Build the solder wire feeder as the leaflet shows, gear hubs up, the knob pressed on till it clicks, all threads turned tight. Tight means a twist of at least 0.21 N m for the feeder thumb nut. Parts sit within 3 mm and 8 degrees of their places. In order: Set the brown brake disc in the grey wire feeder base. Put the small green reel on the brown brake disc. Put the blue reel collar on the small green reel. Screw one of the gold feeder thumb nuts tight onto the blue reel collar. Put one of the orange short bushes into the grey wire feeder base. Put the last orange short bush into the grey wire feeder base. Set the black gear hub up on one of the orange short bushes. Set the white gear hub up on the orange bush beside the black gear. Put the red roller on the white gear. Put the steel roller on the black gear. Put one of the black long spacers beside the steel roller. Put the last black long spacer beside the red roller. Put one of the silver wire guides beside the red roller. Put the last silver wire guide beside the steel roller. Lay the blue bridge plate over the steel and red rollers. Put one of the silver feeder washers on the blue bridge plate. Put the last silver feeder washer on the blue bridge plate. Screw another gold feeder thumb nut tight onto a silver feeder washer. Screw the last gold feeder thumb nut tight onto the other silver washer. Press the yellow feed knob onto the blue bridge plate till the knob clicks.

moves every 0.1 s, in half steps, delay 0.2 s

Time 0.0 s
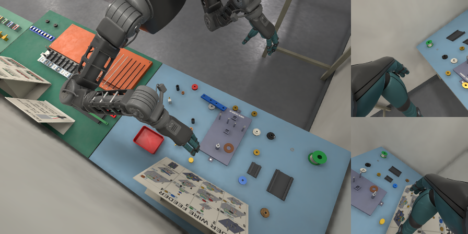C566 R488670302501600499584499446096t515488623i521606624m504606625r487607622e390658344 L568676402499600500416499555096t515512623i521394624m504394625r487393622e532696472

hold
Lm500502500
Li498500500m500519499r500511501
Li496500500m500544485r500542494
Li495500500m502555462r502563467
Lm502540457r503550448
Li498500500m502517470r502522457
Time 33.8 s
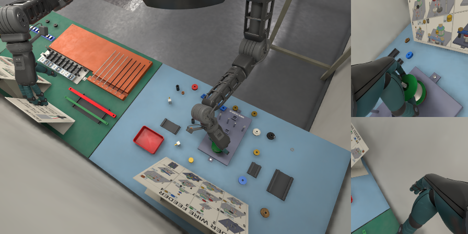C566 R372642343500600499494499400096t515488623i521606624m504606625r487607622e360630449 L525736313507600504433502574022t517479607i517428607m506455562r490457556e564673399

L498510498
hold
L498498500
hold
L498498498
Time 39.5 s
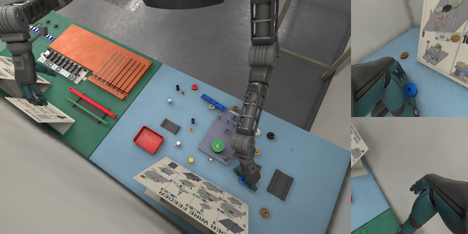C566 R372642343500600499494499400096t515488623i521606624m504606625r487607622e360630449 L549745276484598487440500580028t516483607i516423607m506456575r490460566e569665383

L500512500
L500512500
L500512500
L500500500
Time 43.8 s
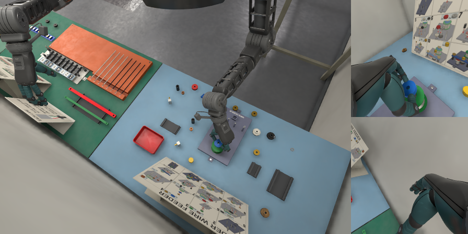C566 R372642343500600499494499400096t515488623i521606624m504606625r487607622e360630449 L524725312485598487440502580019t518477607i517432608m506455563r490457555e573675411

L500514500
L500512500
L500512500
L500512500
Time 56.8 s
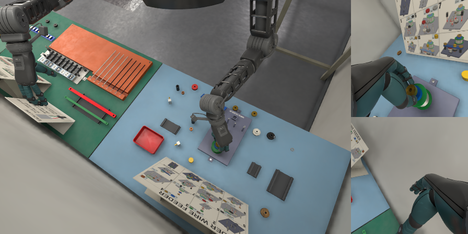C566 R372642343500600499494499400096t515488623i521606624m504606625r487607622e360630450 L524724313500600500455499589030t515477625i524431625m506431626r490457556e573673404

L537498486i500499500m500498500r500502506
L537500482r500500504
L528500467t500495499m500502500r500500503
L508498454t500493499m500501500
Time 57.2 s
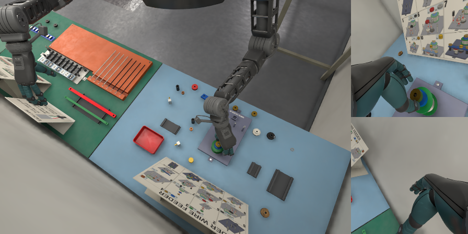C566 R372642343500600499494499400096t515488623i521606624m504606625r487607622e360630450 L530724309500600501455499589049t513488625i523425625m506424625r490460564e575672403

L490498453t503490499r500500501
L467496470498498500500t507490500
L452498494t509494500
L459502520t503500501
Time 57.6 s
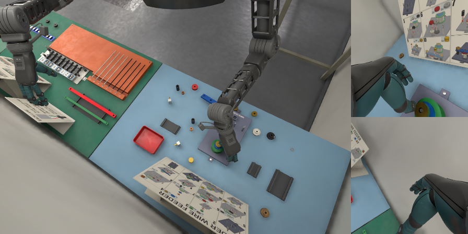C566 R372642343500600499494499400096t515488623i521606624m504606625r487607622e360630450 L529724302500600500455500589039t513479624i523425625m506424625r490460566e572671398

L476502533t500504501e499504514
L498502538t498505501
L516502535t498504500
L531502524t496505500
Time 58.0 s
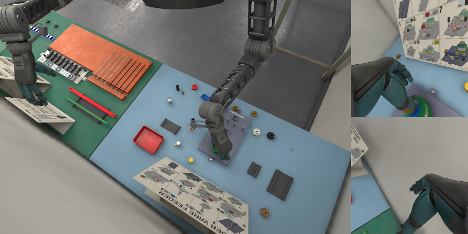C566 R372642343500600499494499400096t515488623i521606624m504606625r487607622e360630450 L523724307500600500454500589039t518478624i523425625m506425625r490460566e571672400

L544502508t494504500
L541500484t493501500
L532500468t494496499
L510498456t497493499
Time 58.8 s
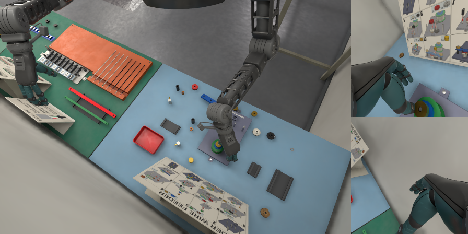C566 R372642343500600499494499400096t515488623i521606624m504606625r487607622e360630450 L530724302501600500454500589040t507480623i523425625m506425625r490460566e572671398

L470504535t508503501
L494504542t505507501
L514504539t501508501e527504527
L533502522t498506501
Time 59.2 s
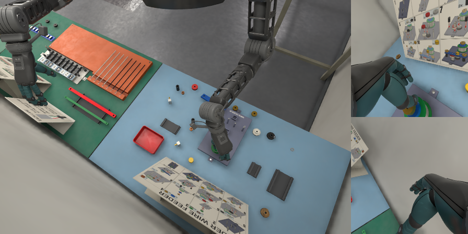C566 R372642343500600499494499400096t515488623i521606624m504606625r487607622e360630450 L523724307500600500454500589037t519476624i523425625m506425625r490460566e570673400

L540502506t494506501
L539500486t492502500
L532500468t492497499
L514498455t494492499
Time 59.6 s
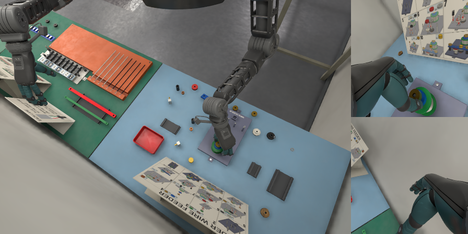C566 R372642343500600499494499400096t515488623i521606624m504606625r487607622e360630450 L529725309500600501454499589050t519490625i523425625m506425625r490460566e575672403

L492496452t498487499
L468496466t504486500
L452496490t509489500
L455502518t510496501
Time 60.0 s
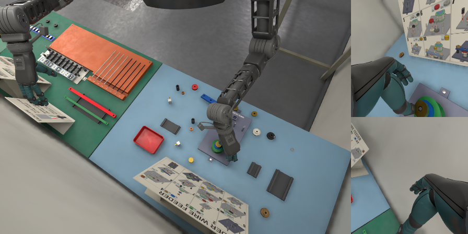C566 R372642343500600499494499400096t515488623i521606624m504606625r487607622e360630449 L530725302501600500454500589040t507480623i523425625m506425625r490460566e572672398

L470504535t508502501
L494504540t505507502
L512504541t501510502
L523502531t498508501e531500524
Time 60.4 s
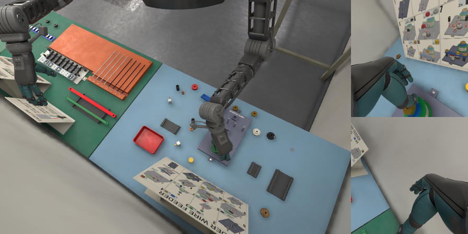C566 R372642343500600499494499400096t515488623i521606624m504606625r487607622e360630450 L523725307500600500454500589035t519474624i523425625m506425625r490460566e570673400

L523500525t494507500
L505498516t493504500
L483498511t496501500
L478500505t498499500
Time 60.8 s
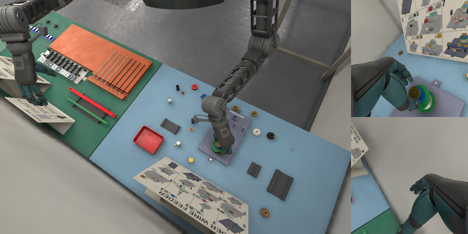C566 R372642343500600499494499400096t515488623i521606624m504606625r487607622e360630449 L527725312500600500454500589044t516483625i523425625m506425625r490460566e574673404

Lt500498500
hold
hold
hold
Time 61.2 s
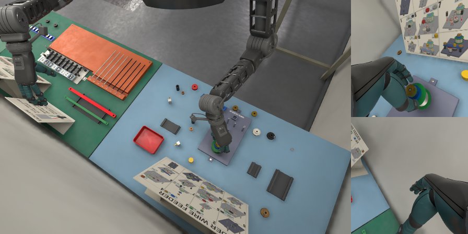C566 R372642343500600499494499400096t515488623i521606624m504606625r487607622e360630449 L524725313500600500454500589043t515482625i523425625m506425625r490460566e573673404

L502500490
L509500482
L523498481
L537500486
L539500480
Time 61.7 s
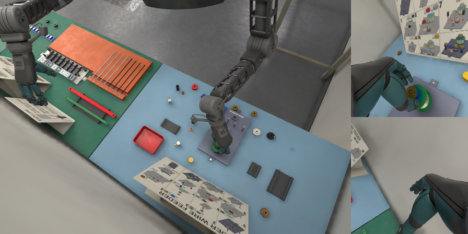C566 R372642343500600499494499400096t515488623i521606624m504606625r487607622e360630450 L525725311500600500454500589043t515482625i523425625m506425625r490460566e573673403

L532500468t498495499
L510498454t499491499
L488498453t502488499
L465496470t506489499
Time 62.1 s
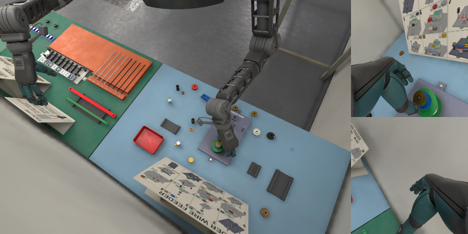C566 R372642343500600499494499400096t515488623i521606624m504606625r487607622e360630449 L531725307500600501454499589050t511489624i523425625m506425625r490460566e575672400

L452498494t508494500
L461502520t503500500
L478502533t501504501
L498502538t499506501e517504525
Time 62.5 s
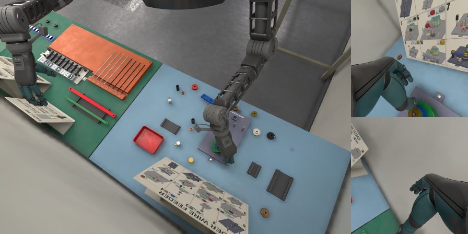C566 R372642343500600499494499400096t515488623i521606624m504606625r487607622e360630450 L525725302500600500454500589037t516476623i523425625m506425625r490460566e569672398

L514502537t498506501
L531502524
L542502508t494504500
L541500484
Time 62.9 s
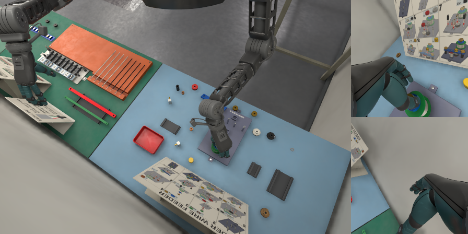C566 R372642343500600499494499400096t515488623i521606624m504606625r487607622e360630450 L524725309500600500454500589042t519482625i523425625m506425625r490460566e573673402

L532500468t494497500
L510498454t497493500
L490498453t501490500
L468496468t505489500
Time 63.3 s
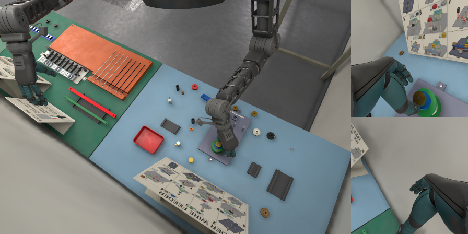C566 R372642343500600499494499400096t515488623i521606624m504606625r487607622e360630449 L531726307500600501454499589051t510490624i523425625m506425625r490460566e575672400

L454498492t510491500
L455502518t511497500
L472504535t509503501
L494504540t505506501
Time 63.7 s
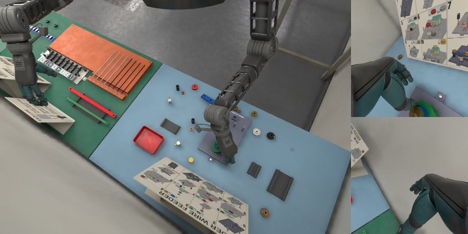C566 R372642343500600499494499400096t515488623i521606624m504606625r487607622e360630450 L525725303500600500454500589033t514473623i523425625m506425625r490460566e570672397

L514502537t501506501e527502525
L531500522t497506501
L542500506t494506500
L541500486t492503500
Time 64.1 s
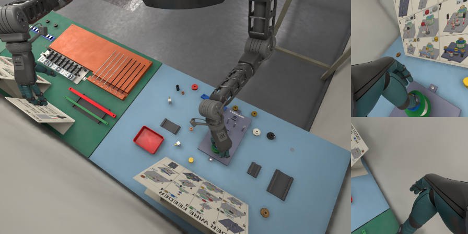C566 R372642343500600499494499400096t515488623i521606624m504606625r487607622e360630450 L524725309500600500454500589039t522479624i523425625m506425625r490460566e573673402

L532500468t491497499
L512498455t493492499
L492496452t497486499
L474494465t503483500
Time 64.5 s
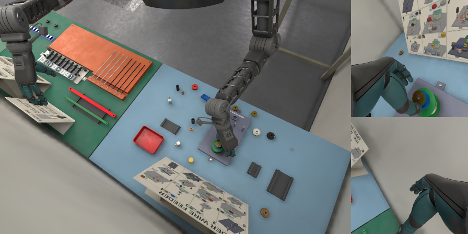C566 R372642343500600499494499400096t515488623i521606624m504606625r487607622e360630449 L530726307500600501454499589055t512494624i523425625m506425625r490460566e575672400

L459492482t510479501
L456492502t516477501
L461492514t520477501
L475492521t525480501
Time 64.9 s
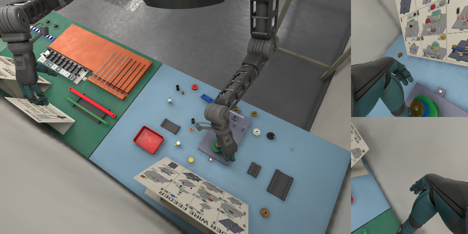C566 R373642343500600499494499400096t515488623i521606624m504606625r487607622e360630449 L528726305502600502455499589050t494489621i523425625m506425625r490460566e571672398

L489494523t527485501
L499494520t528491500
L499494516t525497500
L481494511t525502500
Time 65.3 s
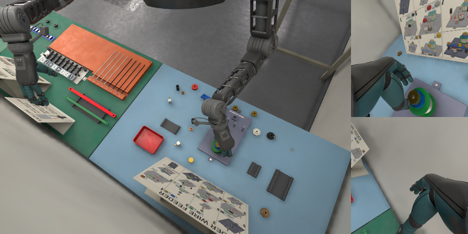C566 R372642343500600499494499400096t515488623i521606624m504606625r487607622e360630449 L528726311501600501455500589029t507469622i523425625m506425625r490460566e574673403

L466494506t522505500e490500496
L462494500t520508500e488500491
Lt509505500
L500498498500500500500t490508502
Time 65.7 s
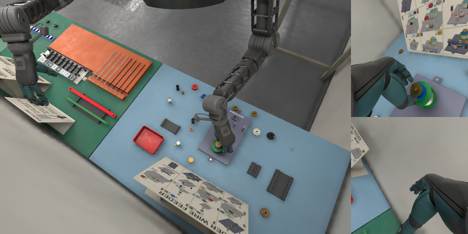C566 R372642343500600499494499400096t515488623i521606624m504606625r487607622e360630450 L524725313500600500455500589033t528473623i523425625m506425625r490460566e573673404

Lt487507502
Lt486504501
Lt492501500
L502500500t495495500i500505500m500505500
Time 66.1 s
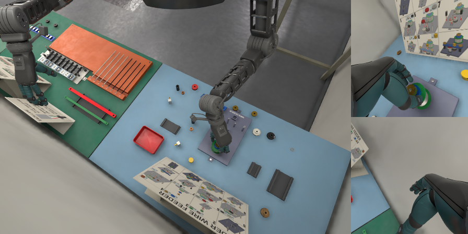C566 R372642343500600499494499400096t515488623i521606624m504606625r487607622e360630450 L524725313500600500455500589041t522481624i523425625m506425625r490460566e573673404

hold
Lt499495500i500505500m500505500
Lt500496500i500505500m500505500
Lt500496500i500505500m500505500
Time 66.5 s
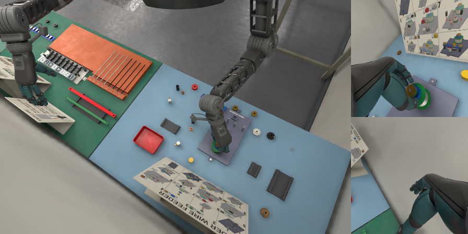C566 R372642343500600499494499400096t515488623i521606624m504606625r487607622e360630450 L524725313500600500454500589032t515477624i523430625m506429625r490460566e573673404

Lt500496500i500505500m500505500
Lt500496500i500505500m500505500
Lt500496500i500505500m500501500
Lt500500499i500501500m500501500
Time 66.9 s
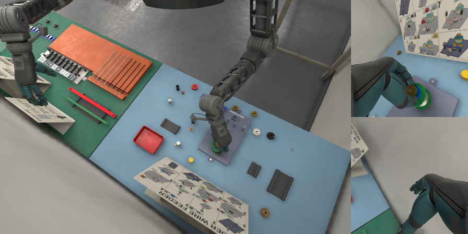C566 R372642343500600499494499400096t515488623i521606624m504606625r487607622e360630450 L524725313500600500454500589023t515473624i524435626m506434626r490460566e573673404

Lt501487496i499506498m500507497r500500499
Lt502477492i498511496m499512495r500500497
Lt502476492i498512496m499513495
L500500500500504500500r500500497
L500500500500522500500m500513495r500500497
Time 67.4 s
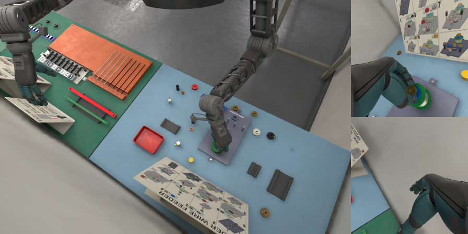C566 R372642343500600499494499400096t515488623i521606624m504606625r487607622e360630450 L524725313500600500455500589018t516470624i523437625m505436625r490460563e573673404

L500500500500544500500
L500500500500558500500i499512496r500500497
L500500500500560500500
L500500500500560500500t500477492r500499497
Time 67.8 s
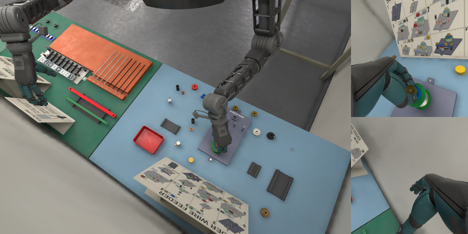C566 R372642343500600499494499400096t515488623i521606624m504606625r487607622e360630450 L524725313500600500478500598018t517470624i523438625m506436625r490460560e581671404

L500500500500560500500i498511496m500511495
L500500500500560500500r500499498
L498500498502560500500t500474490i498513495m500513494r500499499
L498500498502560500500t501470488i498514495m500514493r500499499
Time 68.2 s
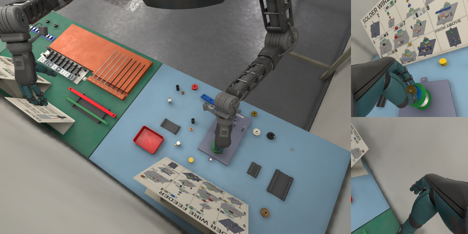C566 R372642343500600499494499400096t515488623i521606624m504606625r487607622e360630450 L524725313501600500525500597018t517470624i524438625m506437625r490459557e593665401

L498500498502560500500t501467486i497515494m499516493r500498499e548452458
L498500500500560502500
L498500500500560502500
L500500498500560500500
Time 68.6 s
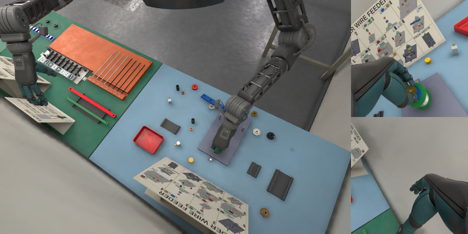C566 R372642343500600499494499400096t515488623i521606624m504606625r487607622e360630450 L524725313500600500562500578017t517470624i523438625m505438625r490457556e602656393

L500500498502560500500
L498500498502562500500
L498500498500558500500t496468486i498516494m501513494
L498500500500546500500
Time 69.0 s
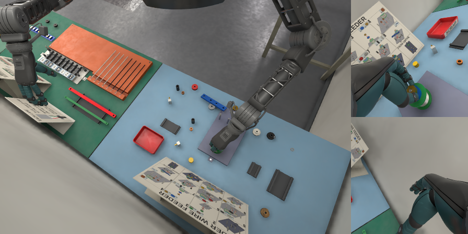C566 R372642343500600499494499400096t515488623i521606624m504606625r487607622e360630450 L524725313501600500586499551017t521470624i523438625m505439625r490457556e605648385

L498500500500532500500t493468486
L498500500502524500500
L498500500502522500500t492468486
L498500500500522500500
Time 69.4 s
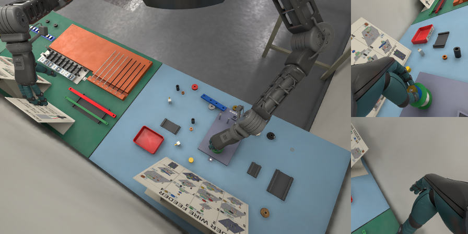C566 R372642343500600499494499400096t515488623i521606624m504606625r487607622e360630450 L524725313500600500596500529017t521470624i523437625m506439625r490457556e603647381

L498500500500522500500t491468486
L498500500500522500500
L498500500500520500500t490468485
L498500500500522500500
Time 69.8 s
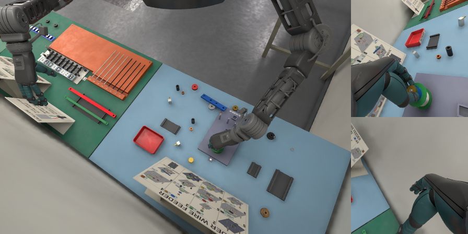C566 R372642343500600499494499400096t515488623i521606624m504606625r487607622e360630450 L524725313500600500599500515017t521470624i523437625m506439625r490457556e601647379

L496498500500522500500t489468485
L498500500500496500500
Lt488468485
hold
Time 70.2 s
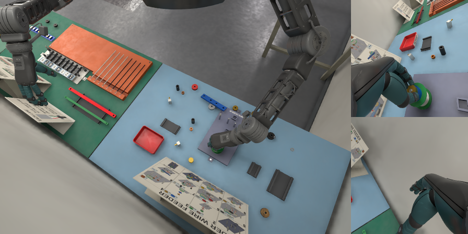C566 R372642343500600499494499400096t515488623i521606624m504606625r487607622e360630450 L524725313500600500600500507017t520470624i523437625m506439625r490457556e600647378

hold
Lt489468485i499516494
Lt495475491i499512496m500510496
L498498498t496491498i500504499m500504499
Lt500501500i499499500m500499500
Lt499503500i499497500m500497500
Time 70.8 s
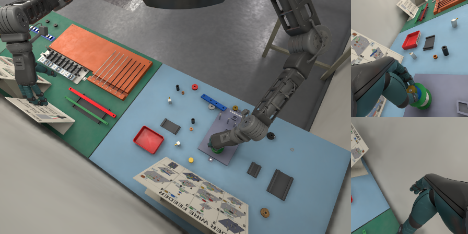C566 R372642343500600499494499400096t515488623i521606624m504606625r487607622e360630450 L524725313500600500599500511018t519471624i523437625m506438625r490457556e601647378

Lt499504500i499495500m500495500
Lt496506500i500492500m500491500r500502504
L500496500t495505500i501495500m500494500r500503506
L498476506t496502500r500503507
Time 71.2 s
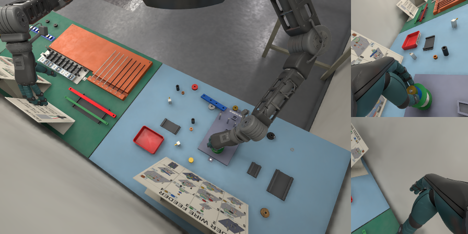C566 R372642343500600499494499400096t515488623i521606624m504606625r487607622e360630450 L524725313500600500599500510029t519476624i522432625m506432625r490457557e600647378

L493458520500498500500r500501506
L477462551500496500500r500500504
L460482584500494500500t500499500
L449502604500494500500r500500501
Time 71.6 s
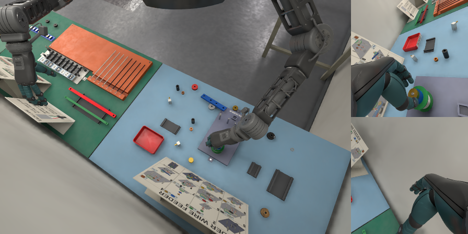C566 R372642343500600499494499400096t515488623i521606624m504606625r487607622e360630450 L523719315500600499599500511034t515478624i523429625m506429625r490460564e604645380

L447510606500494502500r500500501
L447514606500494502500
L449516608502494500500
L447516608502492500500
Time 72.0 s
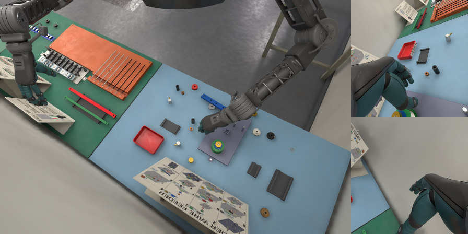C566 R372642343500600499494499400096t515488623i521606624m504606625r487607622e360630450 L513719335500600499599500515033t515478624i523429625m506429625r490460566e608647388

L447516606500492500500
L449518606500494500500
L449518606500494500500
L449516604500494502500
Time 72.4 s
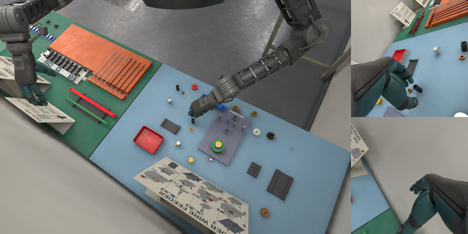C566 R372642343500600499494499400096t515488623i521606624m504606625r487607622e360630450 L502723360500600500598500521033t515478624i523429625m506429625r490460566e606654396

L449518606500494502500
L449522604500494500500
L451528600500494500500
L460538580500494500500
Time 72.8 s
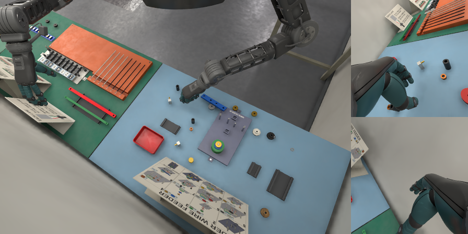C566 R372642343500600499494499400096t515488623i521606624m504606625r487607622e360630450 L493726378500600500597500525033t515478624i523429625m506429625r490460566e601662409

L473550559
L487550529498498500500
L494542510498498500500
L500526500
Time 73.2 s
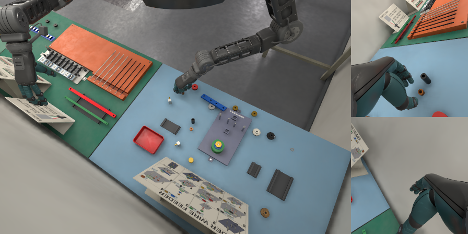C566 R372642343500600499494499400096t515488623i521606624m504606625r487607622e360630450 L485734393500600500596500528033t515478624i523429625m506429625r490460566e595667418

hold
hold
hold
hold
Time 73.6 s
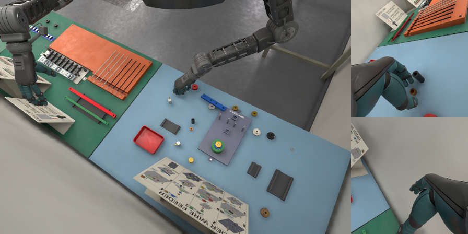C566 R372642343500600499494499400096t515488623i521606624m504606625r487607622e360630450 L485738394500600499596500529033t515478624i523429625m506429625r490460566e594668419

L498502498t500495500i500504500m501504500
L496504494502500500500
L492504492t500497500i500501500m500501500
L490504492t501488497i500505499m499506498r500500498
L494508498500498500500t500495499i500502500m500503499r500500499
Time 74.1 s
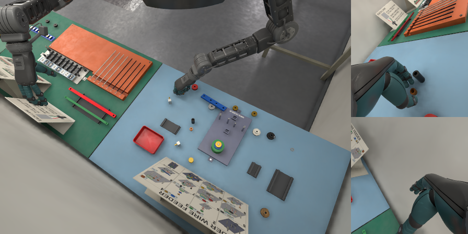C566 R372642343500600499494499400096t515488623i521606624m504606625r487607622e360630450 L484739393500600500596500529026t515473624i523433625m507432625r490460566e593668418

L498512500t501489497i499506499m500506498r500500497
L502514500t499506502i500498501m500498502r500500501
L500512500t499507502m500497502
L500514500t499510502m500497501
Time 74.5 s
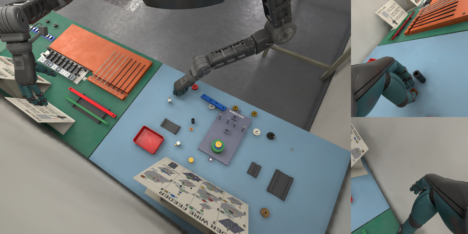C566 R372642343500600499494499400096t515488623i521606624m504606625r487607622e360630450 L484741392500600500596500530013t516465623i523437625m506437624r490460564e592669418

L500512502t500504500
L502500500t500502500
hold
Li501499500
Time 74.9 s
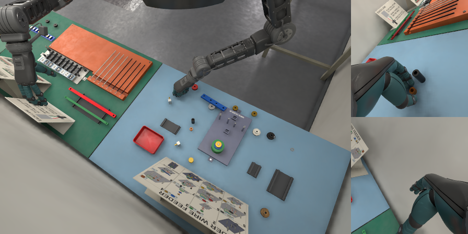C566 R372642343500600499494499400096t515488623i521606624m504606625r487607622e360630450 L484742392500600500596500530024t515473624i523434626m506434625r490460566e592669418

Lt500499500
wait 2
L498500502
L496500502
L496500502
hold
